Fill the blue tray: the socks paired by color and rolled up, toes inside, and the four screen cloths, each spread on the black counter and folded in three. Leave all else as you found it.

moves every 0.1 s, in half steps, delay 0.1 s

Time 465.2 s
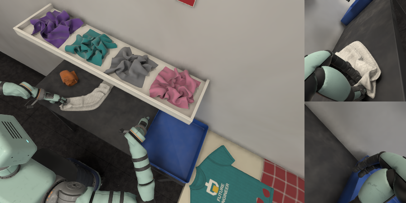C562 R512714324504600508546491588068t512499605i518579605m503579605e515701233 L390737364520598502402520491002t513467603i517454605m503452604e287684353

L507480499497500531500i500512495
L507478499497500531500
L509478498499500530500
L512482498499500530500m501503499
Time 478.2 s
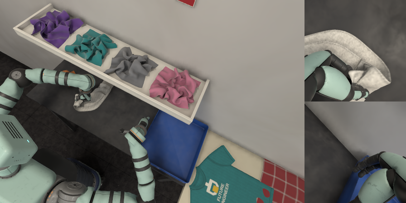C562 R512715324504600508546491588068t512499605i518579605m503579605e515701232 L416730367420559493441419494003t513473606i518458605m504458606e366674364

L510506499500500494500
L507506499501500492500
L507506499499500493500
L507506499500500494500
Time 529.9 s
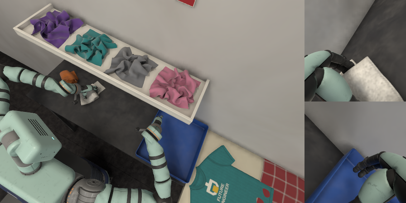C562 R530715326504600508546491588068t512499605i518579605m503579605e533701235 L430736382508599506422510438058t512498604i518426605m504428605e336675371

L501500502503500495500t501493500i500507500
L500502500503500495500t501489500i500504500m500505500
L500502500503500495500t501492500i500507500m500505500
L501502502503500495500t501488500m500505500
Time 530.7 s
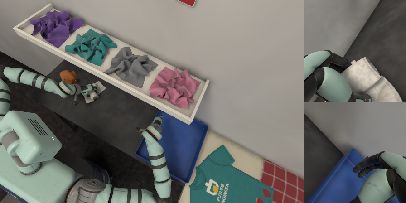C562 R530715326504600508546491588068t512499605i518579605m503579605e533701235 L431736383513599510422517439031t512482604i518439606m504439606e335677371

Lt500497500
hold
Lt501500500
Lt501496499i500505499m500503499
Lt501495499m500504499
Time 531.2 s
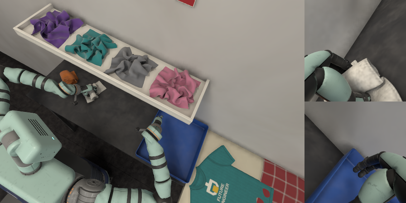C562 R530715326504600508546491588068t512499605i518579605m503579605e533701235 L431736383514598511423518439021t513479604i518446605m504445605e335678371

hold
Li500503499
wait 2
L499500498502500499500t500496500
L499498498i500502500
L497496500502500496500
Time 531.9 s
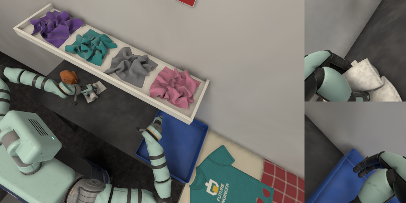C562 R530715326504600508546491588068t512499605i518579605m503579605e533701235 L431736383515598512423519440019t512478604i518447605m504446605e335678371

L497496500t501496499i500503499m500502499
L497496500t501495499i500504499m500503499
L499492498498500504500
L499486498492500512500m500502500
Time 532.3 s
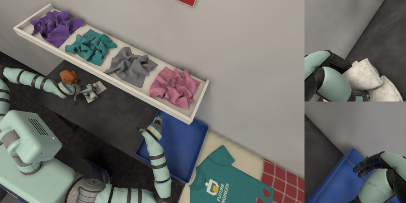C562 R530715327504600508546491588068t512499605i518579605m503579605e533701235 L431735383516598512423520440016t513476604i518448605m504447605e334678371

L497482500486500517500
L497480497484500521500
L497480497482500523500m500502500
L497484497481500524500
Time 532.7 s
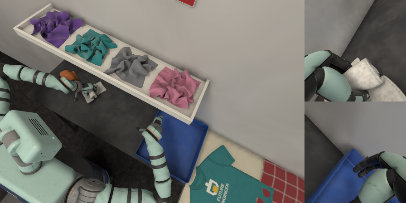C562 R530715327504600508546491588068t512499605i518579605m503579605e533701235 L431732383502600502421502438015t513476604i518449605m504448605e338672371

L497488497482502525500
L496488498482502525500t500496499
L496490498481502524500i500503499
L497492497479502525500
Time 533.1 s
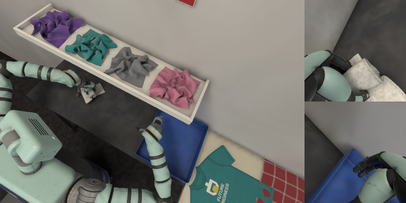C562 R530715327504600508546491588068t512499605i518579605m503579605e533701235 L430730382481597485423476441014t513476604i518449605m504448605e346667371

L497490497481502527500i500503500
L497490497482502525500
L496492495482502525500
L495496497482502525500t500496499m500502499
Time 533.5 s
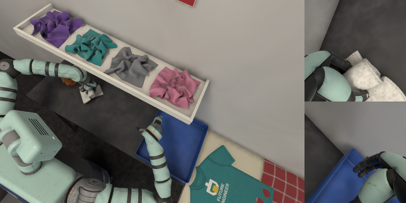C562 R530715327504600508546491588068t512499605i518579605m503579605e533701235 L429728381462588472429453448014t513475604i518450605m504448605e356665371

L495498497482502525500
L495500497482502525500
L493500495482502525500
L495500494482502525500
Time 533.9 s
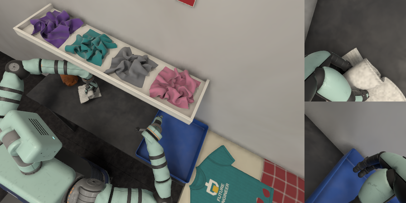C562 R530715327504600508546491588068t512499605i518579605m503579605e533701235 L427728380445574461439433457013t513475604i518450605m504449605e365666371

L493500495483504527500
L493500495483504527500
L496500495485502520500
L496498498492500509500
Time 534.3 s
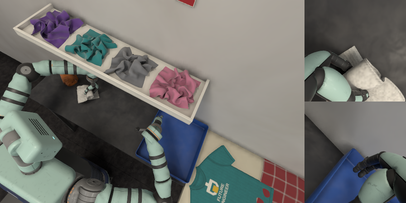C562 R531715327504600508546491588068t512499605i518579605m503579605e533701235 L426728379433559455451419467013t513475604i518450605m504449605e374667369

hold
L496496498501500502500
hold
hold
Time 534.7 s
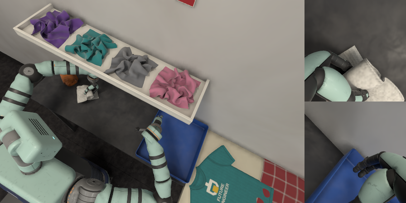C562 R530715326504600508546491588068t512499605i518579605m503579605e533701235 L426728379431556454454417468013t513475604i518450605m504449605e377668369

hold
hold
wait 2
L496498498500500497500
L495498497507500489500
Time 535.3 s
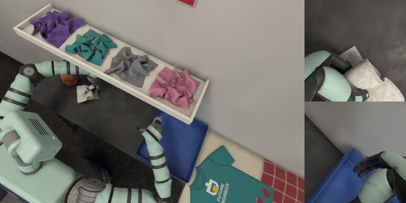C562 R530715327504600508546491588068t512499605i518579605m503579605e533701235 L426728379431556454454417468013t513475604i518450605m504449605e377668369

L492498496513500481500
L492496496516498476500e453486506
L493498495518498475500
L493498495516500476500
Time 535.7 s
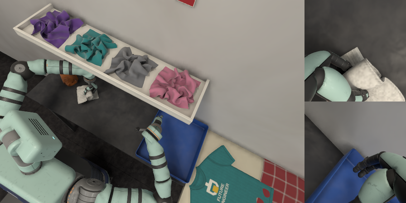C562 R530714327504600508546491588068t512499605i518579605m503579605e533701235 L426728379441570460443428460013t512475604i518450605m504449605e368666370

L493498495516500476500
L492498496515498474500
L491498495515498474500
L489500493518498475500
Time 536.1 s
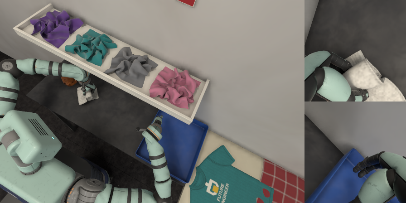C562 R531715327504600508546491588068t512499605i518579605m503579605e533701235 L425729378456584469431446452013t512475604i518450605m504449605e357664371

L489502493518498475500
L488504492518498475500
L488504492518498475500
L491504492518498475500
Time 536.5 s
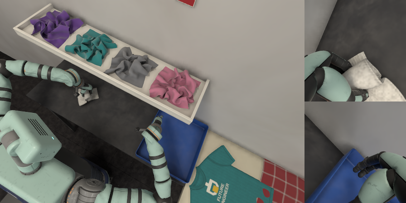C562 R530715327504600508546491588068t512499605i518579605m503579605e533701235 L424731377476596483423471444012t512475603i518450605m504449605e343666370

L491504492518498475500
L488504492519498473500
L488506492518498475500
L489508493515498477500
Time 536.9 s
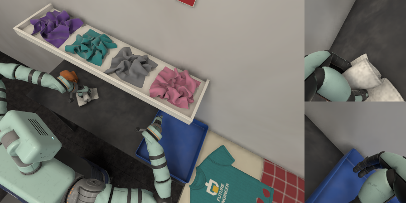C562 R530715327504600508546491588068t512499605i518579605m503579605e533701235 L422733376495600497420494440012t512474603i518450605m504449605e333669369

L491510492515496480500
L491512492514498483500
L492512494513498484500t501497500
L493506495508498488500
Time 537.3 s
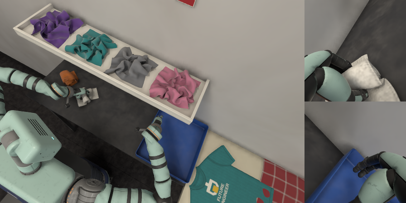C562 R530715327504600508546491588068t512499605i518579605m503579605e533701235 L421735375508600506421510439012t512474603i518450605m504449605e329672368

hold
Li500503499
Lt501497500m500502500
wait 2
Lt501496499i499504499
L498502501500500503500t501497499i499503499
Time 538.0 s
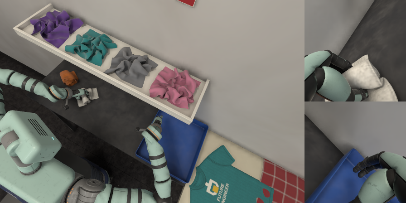C562 R530715326504600508546491588068t512499605i518579605m503579605e533701235 L421735375512599509422515439011t512474604i518450605m504449605e326674368

L500502500498500504500t501499500i499500500m500499500
L500502500t501504500i500494500m500495500
L500502503497500503500t501506501i500491500m500492500
L500502503495500504500i500493500m500494500
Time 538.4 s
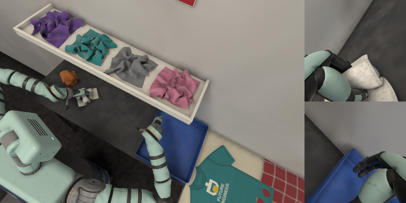C562 R530715326504600508546491588068t512499605i518579605m503579605e533701235 L421736375510599508422513439014t512474604i517448605m504448605e327674368

L501500502497500505500t501511501i500490500m500490500
L501500502498500504500t500509500i500495500m500494500
L501500502498500504500t500515500i500492500m500489500
Lt500513500m500494500
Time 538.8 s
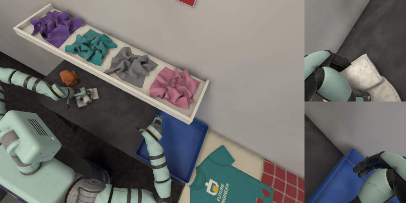C562 R530715327504600508546491588068t512499605i518579605m503579605e533701235 L422736375507600506422509439032t513482604i518437605m504437605e329673369

L500500500498500501500t501513500m500497500
Li500499500
L497500500
Lm500501500
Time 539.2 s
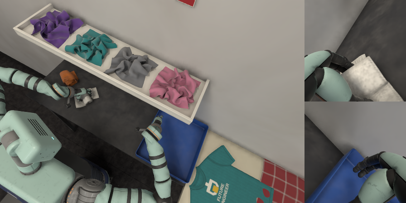C562 R530715327504600508546491588068t512499605i518579605m503579605e533701235 L422736376506600505421508439047t513493604i518433605m504433605e329673369

Lt500501500
hold
Lt500499500
Li500501500
L496496498505500493500t500494500i500504500m500502500
L495492497511500485500t500497500i500498500m500499500
L495488497514500483500t500497500
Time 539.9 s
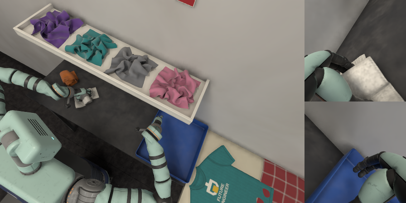C562 R530715327504600508546491588068t512499605i518579605m503579605e533701235 L422736375508599506422510439045t513492604i518434605m504434605e328673368

L495488497514500483500t500497500i500500499m500501500
L496492498511500485500i500503500m500501500
L499498498509500489500t500494500i500506500m500503500
L500500500506500492500
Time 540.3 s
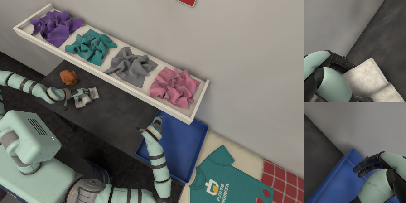C562 R530715327504600508546491588068t512499605i518579605m503579605e533701235 L421734375521596516424527441041t513488604i518435605m504434605e323677367

L500500500505500493500t500495500i500504500m500502500
L500500500506500492500t500496500i500503500m500503500
L499500498506500492500t500496500i500503500e503508500
L500500500506500492500t500496500i500503500m500503500
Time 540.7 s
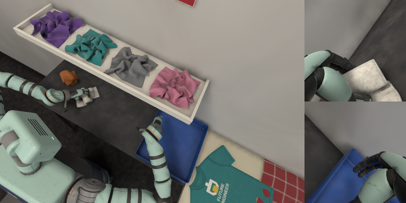C562 R530715327504600508546491588068t512499605i518579605m503579605e533701235 L422734376526594520426533442033t513484604i518439605m504436605e322679367

L500500500505500493500t500496500i500503500m500503500
Lt500496499i500504499m500503499
L500498500t500496499m500503499
L500496500498500501500i500503500m500503500
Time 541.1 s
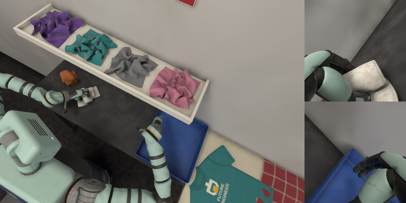C562 R530715327504600508546491588068t512499605i518579605m503579605e533701235 L422735376530593523427538443024t513479604i518443605m504440605e322680367

L500496500498500504500i500502500
L500492500493500511500
L500488500487500516500t500498500i500502500m500502500
L500486500484500519500
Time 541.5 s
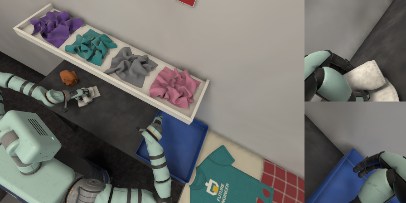C562 R530715327504600508546491588068t512499605i518579605m503579605e533701235 L422734376526594521426533442021t513477603i518445605m504442605e323678367

L500486500484500521500t500498500
L500484500484500521500t500497500i500502500m500502500
L500486500484500521500i500502499
L500486500482500523500i500503499m500502500
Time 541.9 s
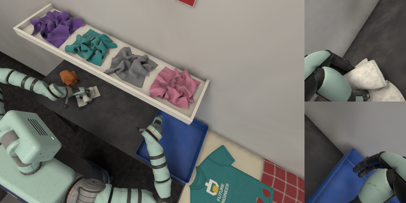C562 R530715327504600508546491588068t512499605i518579605m503579605e533701235 L422732376509599507422512439018t513476604i518447605m504444605e328670368

L500488500482500525500t500497500m500502500
L499490498481502527500
L499490498479502528500i500502500
L500490497479502528500t500497499m500502499
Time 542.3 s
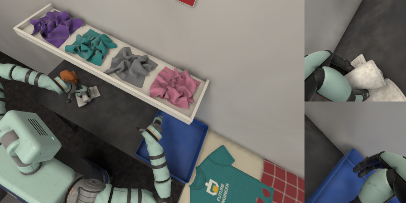C562 R530715327504600508546491588068t512499605i518579605m503579605e533701235 L422730376492600495421491439015t514475604i518448604m504446605e334666368

L500490497478502526500i500503500
L500492500479502525500
L500492500482502525500m500501500
L499494498489502517500
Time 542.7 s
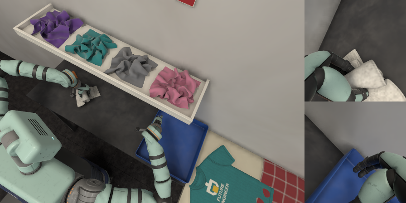C562 R530715327504600508546491588068t512499605i518579605m503579605e533701235 L421728375470593478425462445013t514474604i518450605m504447604e345663370

hold
hold
Lt500497500
hold
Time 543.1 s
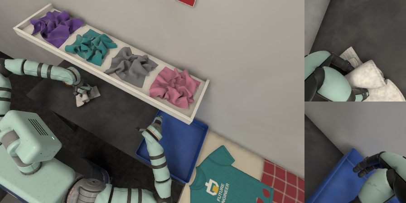C562 R530715327504600508546491588068t512499605i518579605m503579605e533701235 L421728375465590475427456447013t514474604i518450605m504447605e346663370

Lm500501500
Lt500496499i500502499m500502500
Li500503499
L496496498497500505500
L496498498489500515500
L499500498482502523500e549496503
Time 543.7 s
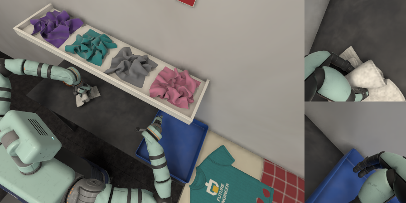C562 R530714326504600508546491588068t512499605i518579605m503579605e533701235 L421728375462588473429453448011t514473604i518450605m504449605e349663370

L499500498481502527500
L497498497480502530500
L496500495480502530500
L496500495482504528500
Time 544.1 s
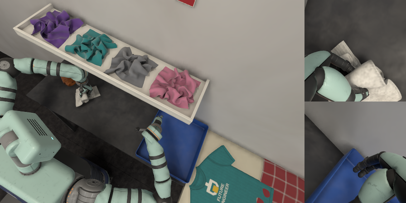C562 R530715327504600508546491588068t512499605i518579605m503579605e533701235 L420728374444573461440432458011t514473604i518451604m504449605e360662370

L496500495481504527500
L492500494484502524500
L481500484
L471502478498502504500
